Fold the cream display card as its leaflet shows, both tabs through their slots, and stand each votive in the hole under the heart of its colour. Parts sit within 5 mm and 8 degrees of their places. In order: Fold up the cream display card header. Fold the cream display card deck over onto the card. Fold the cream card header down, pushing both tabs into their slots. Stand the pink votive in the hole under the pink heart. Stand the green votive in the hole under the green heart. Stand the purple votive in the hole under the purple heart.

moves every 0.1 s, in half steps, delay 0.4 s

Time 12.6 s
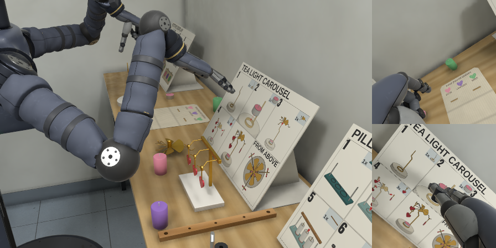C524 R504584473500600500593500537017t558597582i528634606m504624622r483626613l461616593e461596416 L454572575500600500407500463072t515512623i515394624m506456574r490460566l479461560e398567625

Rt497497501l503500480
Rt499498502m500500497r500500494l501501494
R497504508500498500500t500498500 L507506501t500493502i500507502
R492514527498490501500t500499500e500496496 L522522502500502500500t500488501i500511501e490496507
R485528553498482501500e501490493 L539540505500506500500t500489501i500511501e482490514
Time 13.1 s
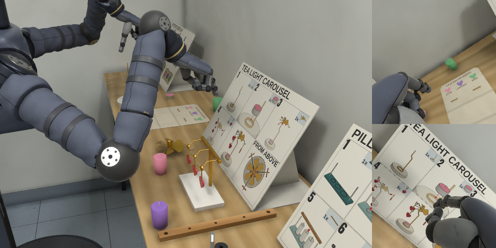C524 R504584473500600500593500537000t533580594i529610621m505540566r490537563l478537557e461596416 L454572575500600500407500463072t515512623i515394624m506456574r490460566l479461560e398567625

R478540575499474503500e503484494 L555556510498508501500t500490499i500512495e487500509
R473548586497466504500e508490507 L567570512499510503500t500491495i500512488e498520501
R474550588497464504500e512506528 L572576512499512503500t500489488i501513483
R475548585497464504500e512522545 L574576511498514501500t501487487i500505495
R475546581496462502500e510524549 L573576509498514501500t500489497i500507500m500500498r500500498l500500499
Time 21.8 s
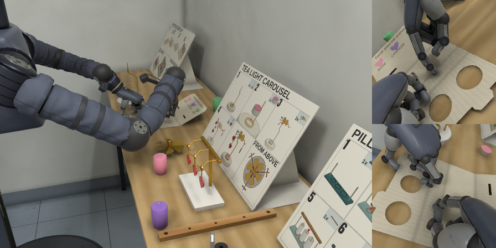C524 R471640557477595480490518598000t533578595i529611621m505540564r490538559l478537555e461609471 L447644579506600500400506499032t516486608i516421607m506457574r490460566l479461560e359595633

Ri499497501 L537464510t500501500
L542470512
L540480513
L535488511
Ri499497502 L530494509
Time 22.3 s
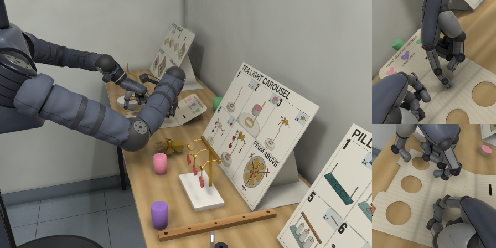C524 R471640557477595480490518598000t533578595i529611621m505540564r490538559l478537555e461609471 L453634581506600500400506499030t515484607i516421607m506457574r490460566l479461560e365592633

L523498506499500498500t499503504i499496506e513496500
R498510496 L507502501500502491500t500508512i499489517
L494504497501506484500t500516516i499480516
Ri498496501 L483506493500508475500t499523512i500479508
R497508499 L477506491498510467500
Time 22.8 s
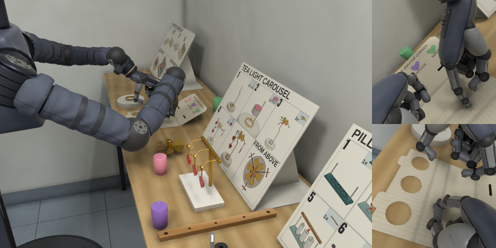C524 R471640557477595480490518598000t533578595i529611621m505540564r490538559l478537555e461609471 L462629583506600500400506499030t516484607i516421607m506457574r490460566l479461560e371591632

R497498499 L479502495497506463500t500511500i501495499
R500488500 L484496499497502463500
R506486499496500500500 L486494498497500463500
R516490496497500504500i501501500 L486492498498500462500
R538496487499502507500i501502499 L487494500498500462500i500497499
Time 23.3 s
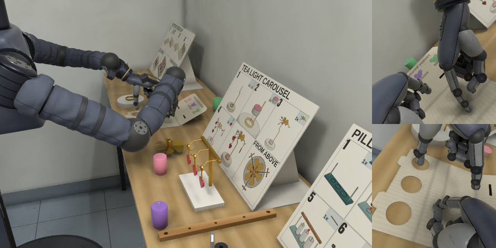C524 R471640557477595480490518598000t533578595i528610621m505541564r490538559l478537555e461609471 L460630582528596499404528505068t514509624i515395624m506457574r490460566l479461560e358593634

R561500479498502510500i501502499 L488496502498500465500
R575500474498502510500 L492498502498500474500
R575500474498502510500 L496500500498500483500
R560502477498502510500 L498500501
R542502485499502507500
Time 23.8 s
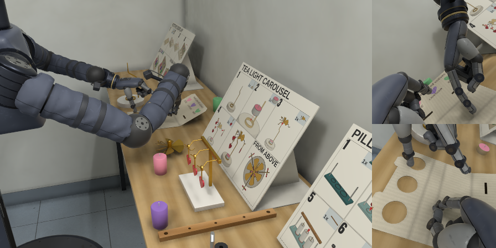C524 R475638555474594478490520597000t533578595i528608622m505540564r490538559l478537555e462606472 L458628582557582497418557505070t515512623i515397625m506457574r490460566l479461560e345597632

R525508491
R512514494 L503500501
R503520494 L513494502
R500522496500500500500 L523490506
R499518498 L526496507501500502500
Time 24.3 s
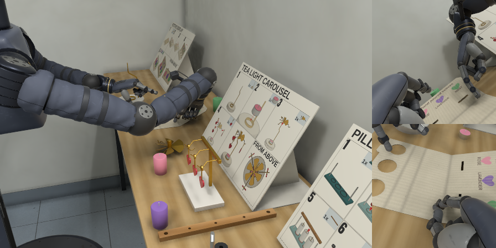C524 R493638549464591477490521597000t533578595i528609621m505540564r490538559l478537555e466598476 L457627582568574495427568504071t515512623i515395624m506457574r490460566l479461560e339602629

L526504507501500506500
R497516499 L524508508500500509500
L522508507502500512500
Ri497500501 L517508502502500512500
L515508503500500513500
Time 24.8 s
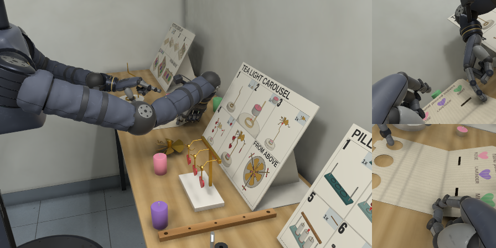C524 R494641548464591479490518598000t533578595i530610621m505540564r490538559l478537555e465599476 L461626583567574496426567505071t515512623i515395624m506457574r490460566l479461560e344602630

L519502506501500515500
Ri496500500 L523494506500500518500
Ri496501500 L525494505500500522500e547468512
L527496504501500524500e550468510
L523498506501500520500e543476505
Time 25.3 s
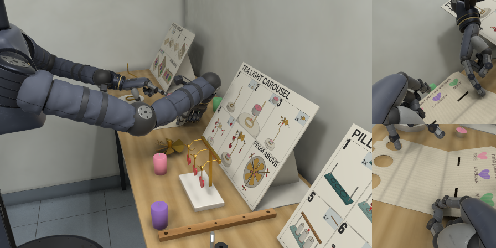C524 R494641548464591480491518598000t533578595i530610622m505540564r490538559l478537555e465599475 L466628584558582497418558505071t515512623i515395624m506457574r490460566l479461560e352599632

Ri496500499 L516500505501500515500
L510500502500500509500
Ri496501499
Ri496501500 L501502502
Ri495500500
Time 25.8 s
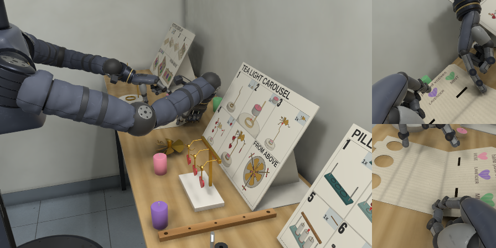C524 R494641548464591480490517598000t533578595i530610622m505540564r490538559l478537555e465599475 L472627585541591498409541506071t515512623i515395624m506457574r490460566l479461560e364592634

hold
Ri495500500
Ri495499501 L504502503
Ri496500501
Ri496499501
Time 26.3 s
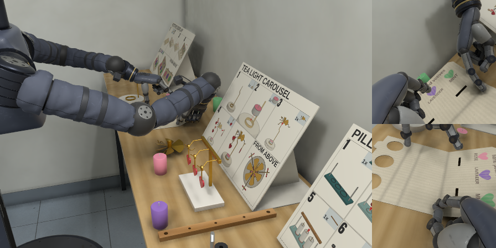C524 R494641548464591480490517598000t533578595i529610621m505540564r490538559l478537555e465599475 L472627585539592498408539506071t515512623i515395624m506457574r490460566l479461560e364592634

Ri496500500
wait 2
R499502498 L480512497499498507500t500488501i500508501
R499490498 L459522490501498515500t500484501i500512502
R496484502 L441528486501498520500t500486499i500512501
R490484503496500497500i501500501 L427532482501496524500t500490493i500506499
R474490507497500495500i503500500 L422534480501496524500t501489486i500502498
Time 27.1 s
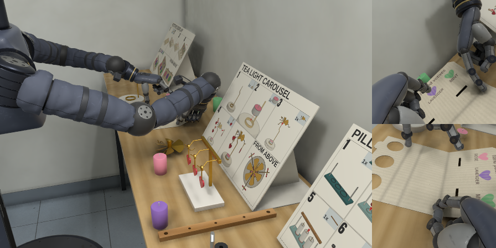C524 R494641548464591480490517598000t533578595i529610621m505541564r490538559l478537555e465599475 L472627585539592498408539506071t515512623i515395624m506457574r490460566l479461560e365592634

R457496513499500494500 L425532481501498524500t501490485i500506489
R447496519501500493500i502499500 L440526484499498521500t500496491i500510483
R441496522502500490500i501500500 L460518489500498513500t499498497i500509490
R441498522502500490500e492518489 L479510495500498509500t500492497i501508498m500500498r500500498l500500498
R442498519501500493500 Lt500499500i500500499m500499500r500500499l500500499
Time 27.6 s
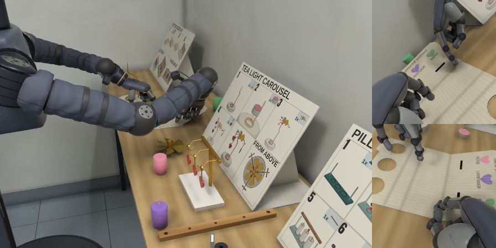C524 R491638549466591477490521597000t533578595i527610622m505540564r490538559l478537555e466600474 L455635581521598499402521503042t516490618i515410626m506457574r490460566l479461560e359591635

R452498516501500493500 Lt500496500i501504497m500500499r500500499l500500499
R464498512 Lt500504500i500498494m500500501r500500501l500500501
R480498506501500497500 L500500500
R492500502 Lt500503499
hold
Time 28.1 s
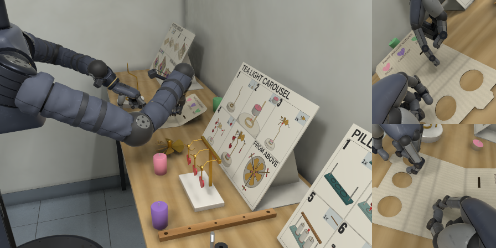C524 R476637554474594478492521597000t533578595i529610621m505540564r490538559l478537555e463606471 L445639579510600499401510501026t516481608i516424614m506456573r490460565l479461559e356590635

hold
hold
hold
L499500498
L499498498
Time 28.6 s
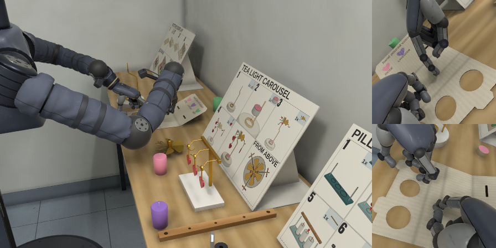C524 R471637556477595478493521598000t533578595i529610621m505540564r490538559l478537555e462607471 L445640579510600500400510501030t516484607i516422608m506456574r490460566l478461560e357590635

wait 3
R503508501498500501500 L500514500501500502500
R503516501 L502526499502500504500
R502516499 L502526499500500504500
R501514497 L502518499
R501514497 L499516498
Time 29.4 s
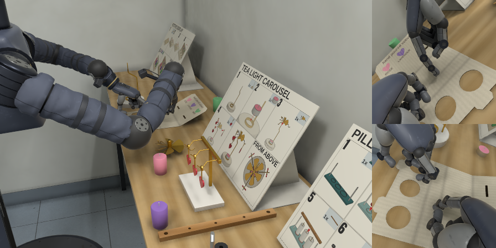C524 R471637556477595478493521598000t533578595i529610621m505540564r490538559l478537555e462607471 L445640578510600500400510501030t516484607i516422608m506456574r490460566l478461560e357590635

R500516496 L500514500e503498501
L505508502
L512508505
L516508505
L516508505
